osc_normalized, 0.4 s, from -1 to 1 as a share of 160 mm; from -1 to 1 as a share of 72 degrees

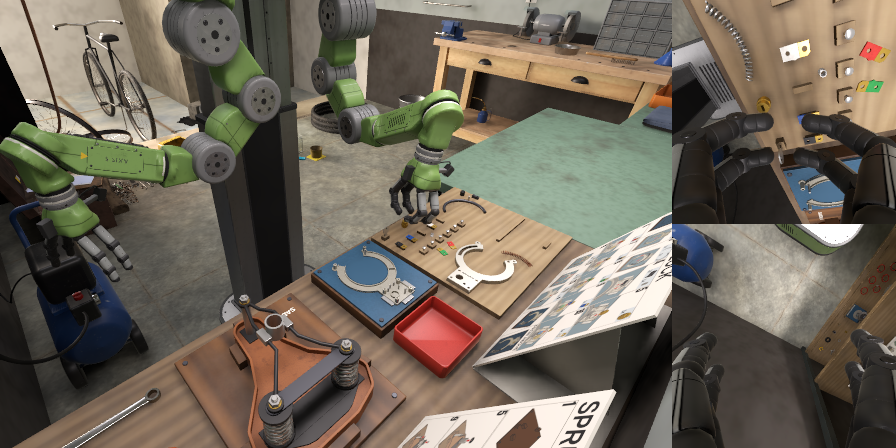R 69 -525 845, 0 0 -100, 87 50 0, 126, tips 18 -74 147, 18 74 147, -18 74 147, -18 -74 147. L 424 78 857, -5 -19 -98, 96 -30 1, 24, tips 18 22 131, 18 -17 131, -18 -17 131, -18 17 131. Base. Camera 838 -564 1365, -59 57 -58, 69 72 1

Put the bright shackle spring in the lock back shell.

[-0.001, 0.002, 0.001, 0.000, 0.000, 0.000, -1.00, 0.000, 0.000, 0.000, 0.000, 0.000, 0.000, 0.000, 0.000, 0.000, 0.000, 0.000, 0.000, -0.084, 0.322, -0.110, -0.032, 0.005, 0.244, 0.74, 0.000, -0.017, 0.001, 0.000, 0.007, -0.003, 0.000, 0.003, -0.001, 0.000, 0.000, -0.001, 0.000, 0.000, 0.000]
